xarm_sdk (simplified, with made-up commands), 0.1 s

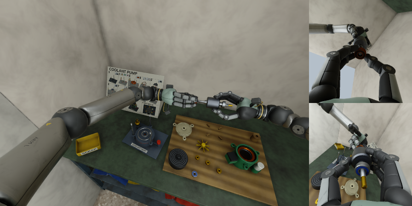R 550 -283 1191, 34 94 -6, 85 -28 45, 43, tips 0 -28 145, 23 21 146, 0 32 146, -23 23 146. L 587 -192 1189, -30 -95 9, 86 -31 -41, 19, tips 0 17 144, 23 -13 146, 0 -19 147, -23 -77 145. Base. Head -1 45. Camera 139 -5 1619, 70 -1 -71, -2 -100 0
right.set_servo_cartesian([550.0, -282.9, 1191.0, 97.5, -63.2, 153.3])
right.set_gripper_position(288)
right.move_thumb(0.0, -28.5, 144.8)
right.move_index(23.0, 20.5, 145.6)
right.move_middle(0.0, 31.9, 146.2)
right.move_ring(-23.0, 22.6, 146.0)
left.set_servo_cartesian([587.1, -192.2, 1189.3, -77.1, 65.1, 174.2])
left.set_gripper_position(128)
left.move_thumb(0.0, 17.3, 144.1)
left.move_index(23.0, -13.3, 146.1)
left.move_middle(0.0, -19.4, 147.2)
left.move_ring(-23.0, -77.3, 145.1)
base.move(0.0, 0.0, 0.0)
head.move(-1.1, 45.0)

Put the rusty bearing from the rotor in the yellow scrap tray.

right.set_servo_cartesian([549.3, -287.8, 1192.9, 96.9, -63.0, 153.4])
right.set_gripper_position(186)
right.move_thumb(0.0, 7.5, 128.9)
right.move_index(23.0, 8.4, 141.4)
right.move_middle(0.0, 4.0, 136.5)
right.move_ring(-23.0, 6.6, 140.8)
left.set_servo_cartesian([590.1, -187.2, 1187.5, -81.7, 50.9, 168.8])
left.set_gripper_position(28)
left.move_thumb(0.0, -15.0, 125.3)
left.move_index(23.0, 13.9, 130.7)
left.move_middle(0.0, 14.8, 129.8)
left.move_ring(-23.0, -77.3, 145.0)
base.move(0.0, 0.1, 0.0)
